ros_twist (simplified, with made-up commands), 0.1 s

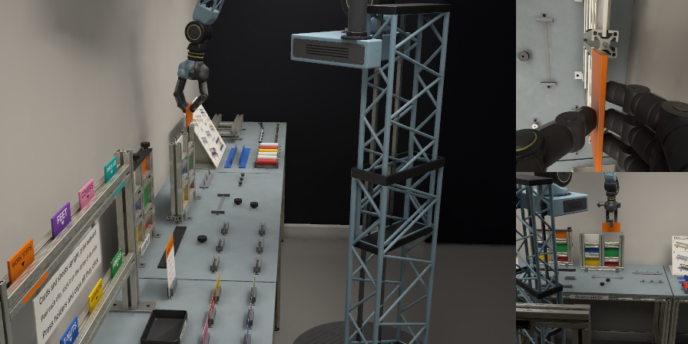R 689 243 1164, 11 11 -99, 72 68 16, 2, tips 0 -16 176, 30 8 178, 0 9 178, -30 9 178. Base. Camera -1246 1716 1621, 70 -66 -28, -69 -73 1

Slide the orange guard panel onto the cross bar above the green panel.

twist: {linear: {x: 0.033, y: 0.028, z: -0.065}, angular: {x: 0.00, y: 0.00, z: 0.00}}
gripper: {position: 0.000}
thumb: {thumb_x: 0.000, thumb_y: 0.000, thumb_z: 0.000}
index: {index_x: 0.000, index_y: 0.000, index_z: 0.000}
middle: {middle_x: 0.000, middle_y: 0.000, middle_z: 0.000}
ring: {ring_x: 0.000, ring_y: 0.000, ring_z: 0.000}
cmd_vel: {linear: {x: 0.000, y: 0.000}, angular: {z: 0.00}}
